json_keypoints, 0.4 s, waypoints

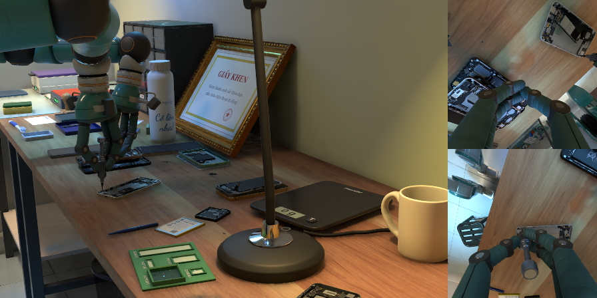R 474 -74 65, 0 -1 -100, 89 45 0, 4, tips 0 -10 144, 12 10 146, -12 11 146. L 552 70 52, -28 -13 -95, -70 -65 30, 0, tips 0 5 145, 12 -3 147, -12 -5 146. Base. Camera 172 -1256 391, 43 87 -25, 90 -45 -2
{"right": {"points": [473.5, -73.7, 184.8, 463.3, -79.8, 64.8, 484.5, -69.0, 64.9], "thumb": [0.0, -10.3, 144.0], "index": [11.5, 9.9, 146.0], "middle": [-11.5, 11.3, 146.0]}, "left": {"points": [585.8, 84.8, 166.1, 544.8, 63.1, 55.0, 558.8, 76.2, 49.1], "thumb": [0.0, 5.0, 144.7], "index": [11.5, -3.4, 146.5], "middle": [-11.5, -4.9, 146.1]}, "base": [0.0, 0.0, 0.000]}

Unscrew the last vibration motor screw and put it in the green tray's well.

{"right": {"points": [472.3, -73.7, 182.8, 463.6, -79.2, 62.9, 481.4, -70.1, 62.8], "thumb": [0.0, 8.8, 134.0], "index": [11.5, -4.2, 140.0], "middle": [-11.5, -7.6, 137.0]}, "left": {"points": [586.1, 84.8, 166.1, 545.1, 63.1, 55.0, 559.0, 76.2, 49.0], "thumb": [0.0, 2.8, 144.2], "index": [11.5, -1.3, 145.9], "middle": [-11.5, -3.8, 145.5]}, "base": [0.2, 0.0, 0.000]}
